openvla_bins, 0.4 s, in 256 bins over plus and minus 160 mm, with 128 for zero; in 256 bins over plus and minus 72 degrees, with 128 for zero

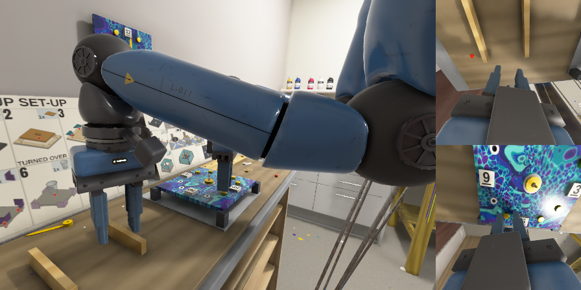R 16 98 516, -5 98 20, 23 -19 95, 22. L -147 121 303, -5 98 21, 76 -10 64, 34. Base. Camera 1136, 5 -98 -21

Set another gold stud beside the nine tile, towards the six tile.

130 102 191 127 146 132 59 128 128 128 128 128 128 91 128 128 128
